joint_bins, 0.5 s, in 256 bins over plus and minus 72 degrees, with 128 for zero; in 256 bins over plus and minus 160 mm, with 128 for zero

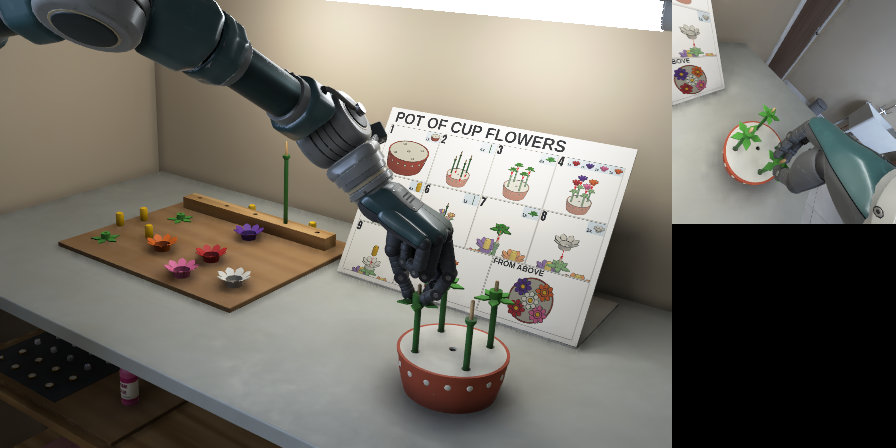R joints 56 117 -92 92 56 -50 97, 182 -753 140, 1 -6 -100, -10 -99 6, 8, tips 15 33 124, 24 55 125, 6 57 125, -11 43 56, -22 42 51. Torso joints 752. Base. Camera -699 -898 543, 90 26 -34, 29 -96 3

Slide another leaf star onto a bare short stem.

128 128 128 128 128 128 128 52 128 120 128 128 137 128 128 136 128 128 127 129 128 128 128 128 128 128 128
